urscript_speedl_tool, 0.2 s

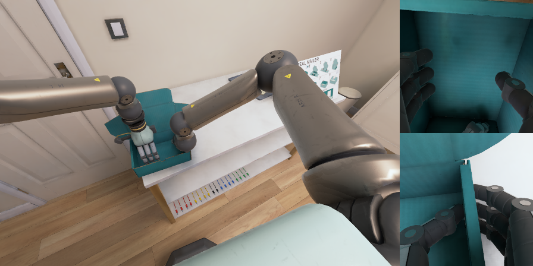R -87 555 477, -17 73 66, 95 -6 31, 4, tips 0 -9 142, 23 12 146, 0 12 146, -23 12 146. L -215 526 381, 5 100 0, -36 2 93, 73, tips 0 44 145, 23 -46 147, 0 -46 147, -23 -46 146. Base. Head -20 47. Camera 1385, 0 73 68, 100 0 0

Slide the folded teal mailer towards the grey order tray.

speedl(in_tool([0.004, -0.001, -0.008, 0.00, 0.00, 0.00]), a=5) # right
rq_move(255) # right
set_thumb([0.000, 0.000, 0.000]) # right
set_index([0.000, 0.000, 0.000]) # right
set_middle([0.000, 0.000, 0.000]) # right
set_ring([0.000, 0.000, 0.000]) # right
speedl(in_tool([0.009, -0.013, -0.228, -0.05, 0.04, 0.11]), a=5) # left
rq_move(104) # left
set_thumb([0.000, 0.008, 0.000]) # left
set_index([0.000, 0.000, -0.007]) # left
set_middle([0.000, 0.000, 0.000]) # left
set_ring([0.000, 0.000, 0.000]) # left
set_base([0.000, 0.000, 0.00])
set_head([0.00, 0.00])
